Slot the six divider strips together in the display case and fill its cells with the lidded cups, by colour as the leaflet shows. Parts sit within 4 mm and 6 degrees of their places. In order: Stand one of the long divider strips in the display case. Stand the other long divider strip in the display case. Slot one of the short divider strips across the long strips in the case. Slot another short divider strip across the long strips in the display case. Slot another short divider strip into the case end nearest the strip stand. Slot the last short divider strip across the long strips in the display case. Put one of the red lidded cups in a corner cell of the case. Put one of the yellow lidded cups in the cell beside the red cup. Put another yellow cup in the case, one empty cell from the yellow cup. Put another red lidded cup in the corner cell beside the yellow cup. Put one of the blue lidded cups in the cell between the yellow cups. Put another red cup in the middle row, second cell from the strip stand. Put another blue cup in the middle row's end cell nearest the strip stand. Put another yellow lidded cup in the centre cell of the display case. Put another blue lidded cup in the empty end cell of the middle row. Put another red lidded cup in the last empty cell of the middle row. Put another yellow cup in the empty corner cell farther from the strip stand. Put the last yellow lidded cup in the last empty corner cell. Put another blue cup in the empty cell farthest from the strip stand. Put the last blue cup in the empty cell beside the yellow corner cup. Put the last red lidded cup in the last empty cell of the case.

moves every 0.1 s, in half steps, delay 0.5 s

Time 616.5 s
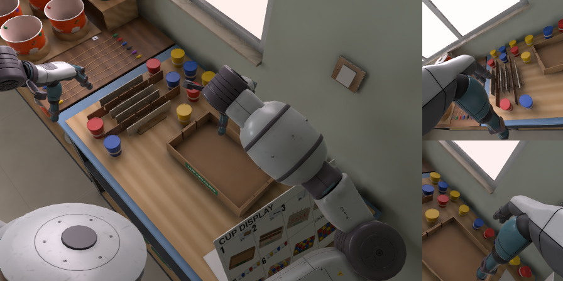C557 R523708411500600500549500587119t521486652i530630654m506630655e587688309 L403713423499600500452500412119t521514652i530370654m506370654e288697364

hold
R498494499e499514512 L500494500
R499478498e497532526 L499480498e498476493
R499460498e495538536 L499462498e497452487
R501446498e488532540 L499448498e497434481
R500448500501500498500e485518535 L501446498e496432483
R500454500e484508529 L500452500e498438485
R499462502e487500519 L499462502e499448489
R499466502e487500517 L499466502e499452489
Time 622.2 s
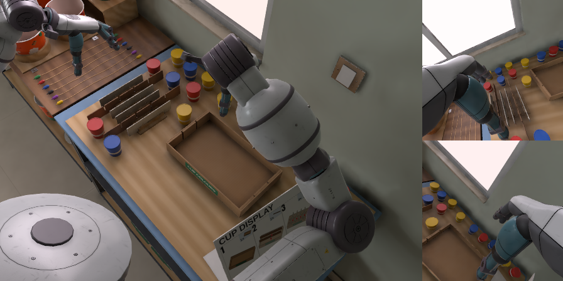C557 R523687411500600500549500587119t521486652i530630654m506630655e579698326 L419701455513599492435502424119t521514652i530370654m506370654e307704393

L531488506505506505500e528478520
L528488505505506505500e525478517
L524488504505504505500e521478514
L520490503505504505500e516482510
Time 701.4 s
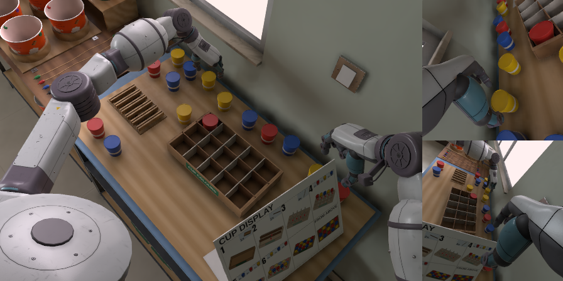C557 R583694361499600500464500593048t522511653i522604655m508555593e600688237 L506767503509598519409500542045t521487653i522398655m509446592e408709423

L500500500t500496500i500505500
Lt500499500i500501500
Lt501496499i501504499m500500498
Lt501495499i501505499m500501496
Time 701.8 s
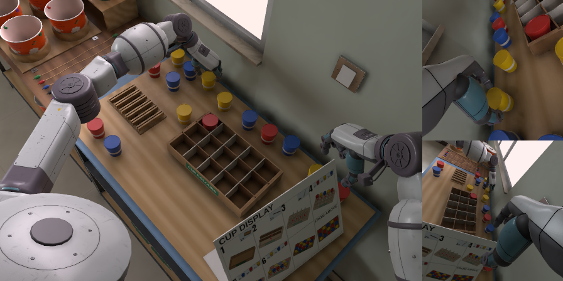C557 R583694361499600500464500593048t522511653i522604655m508555593e600687237 L505772503508598519409500542037t521482653i522404655m509446592e408711423

L500488500t501493499i501506499
L501464498500496500500m500500496
L503436490500492500500t500494500m500500496
L506412477501488498500m500500496e450454510
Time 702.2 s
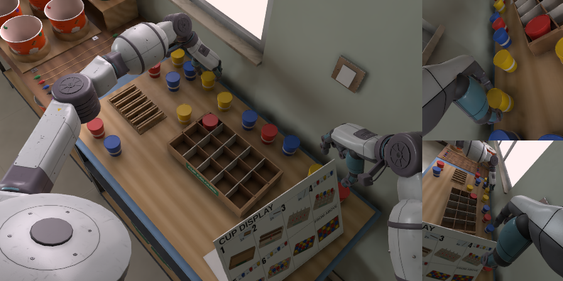C557 R583694361500600500464500593048t522511653i522604655m508555593e600687237 L505772503508598519409500542034t521481654i521407655m509446592e408711423

L507410456501486498500i500506500m500500496e432452509
L513420433500484500500e424452505
L518446414498484499500m500499497e425462501
L522470400498484499500e434470501
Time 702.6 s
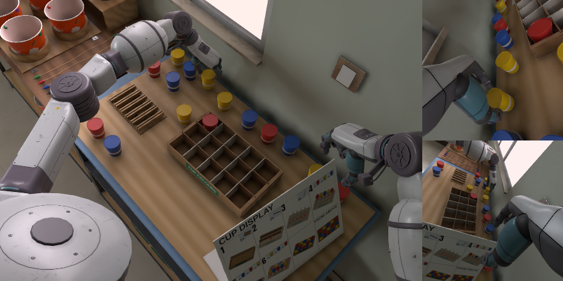C557 R583694361499600500464500593048t522511653i522604655m508555593e600687237 L506767503508598519409499541032t522479653i522408654m509446587e407710423

L521488394498484499500e440474499
L524496393498484499500e453478498
L524498393499484498500e462470496
L522502392498484499500
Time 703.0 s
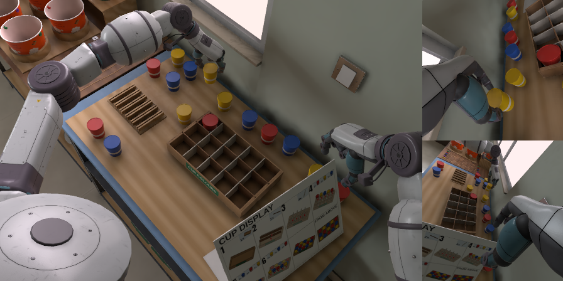C557 R582694361499600500464500593048t522511653i522604655m508555593e600688237 L508751493506598521405499531031t522479653i522408655m509446583e395701425

L524498393498486499500
L522504392498484499500
L522508398499484498500e497474497
L520510406498486499500e503472497
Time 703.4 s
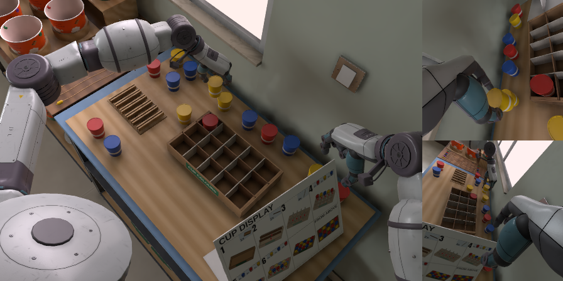C557 R583694361499600500464500593048t522511653i522604655m508555593e600688237 L512748472503598521402499520031t522479653i522408655m509445581e383694425

L517516426498490499500e511482499
L511522449498492499500
L505524474
L503514490500498500500
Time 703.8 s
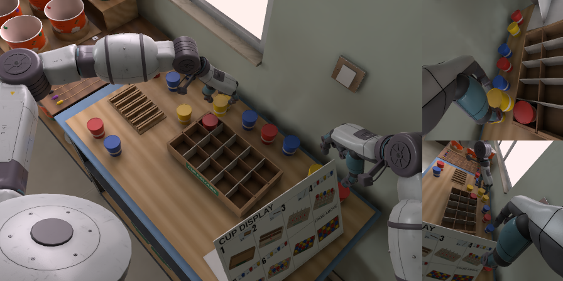C557 R583694361499600500464500593048t522511653i522604655m508555593e600688237 L516748451501598521400500509031t522479653i522409655m509445581e379689424

hold
hold
L500498500
L500502500
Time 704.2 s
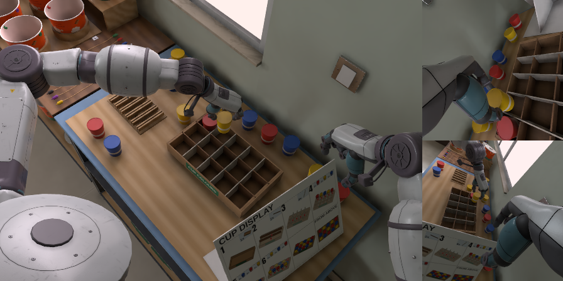C557 R583694361499600500464500593048t522511653i522604655m508555593e600688237 L519752437500598521400500501031t522479653i522409655m509445581e380685424

L500524500
L502548501
L502566501e507530504
L501568502e503526503
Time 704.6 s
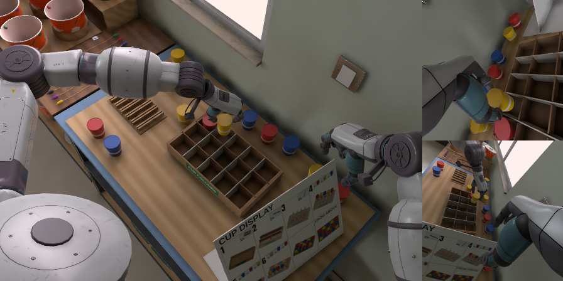C557 R583694361500600500464500593048t522511653i522604655m508555593e600688237 L519753436500598521400500501031t522479653i522409655m509445581e381685424

L500560500
L498546499
L500526500
L500518500
